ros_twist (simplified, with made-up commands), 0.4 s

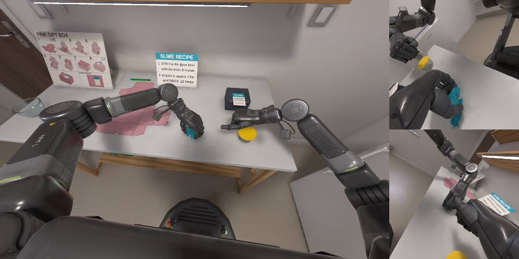R 431 -100 883, -5 33 -94, 24 92 31, 0, tips 54 100 78, 23 46 56, 5 45 53, -12 42 47, -29 44 50. L 444 74 816, 0 1 -100, 34 94 1, 41, tips 15 -19 125, 21 -74 125, 4 -75 126, -13 -73 122, -27 -73 109. Base. Head 7 50. Camera 106 9 1332, 58 8 -81, 12 -99 -1

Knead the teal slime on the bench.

right_twist: {linear: {x: 0.000, y: 0.000, z: 0.000}, angular: {x: 0.00, y: 0.00, z: 0.00}}
right_gripper: {position: 0.000}
right_thumb: {thumb_x: 0.000, thumb_y: 0.000, thumb_z: 0.000}
right_index: {index_x: 0.000, index_y: 0.000, index_z: 0.000}
right_middle: {middle_x: 0.000, middle_y: 0.000, middle_z: 0.000}
right_ring: {ring_x: 0.000, ring_y: 0.000, ring_z: 0.000}
right_little: {little_x: 0.000, little_y: 0.000, little_z: 0.000}
left_twist: {linear: {x: 0.002, y: -0.005, z: 0.000}, angular: {x: 0.00, y: 0.00, z: 0.00}}
left_gripper: {position: 0.023}
left_thumb: {thumb_x: 0.002, thumb_y: -0.035, thumb_z: -0.008}
left_index: {index_x: -0.001, index_y: 0.020, index_z: -0.003}
left_middle: {middle_x: 0.000, middle_y: 0.012, middle_z: -0.003}
left_ring: {ring_x: 0.000, ring_y: 0.009, ring_z: 0.000}
left_little: {little_x: 0.000, little_y: 0.010, little_z: 0.000}
cmd_vel: {linear: {x: 0.000, y: 0.000}, angular: {z: 0.000}}
head: {pan: 0.00, tilt: 0.00}
